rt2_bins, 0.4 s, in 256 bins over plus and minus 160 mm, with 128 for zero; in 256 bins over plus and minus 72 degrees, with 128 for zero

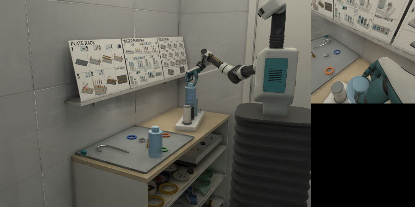R 515 -506 296, -10 50 -86, 98 21 0, 22, tips 14 21 124, 15 70 125, 6 45 62, -10 43 56, -22 42 51. Base. Camera 15 1504 654, 34 -91 -24, -94 -35 0

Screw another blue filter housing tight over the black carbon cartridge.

0 128 128 83 128 128 128 237 128 128 128 128 128 128 128 128 128 128 128 128 128 128 128 128 128 128
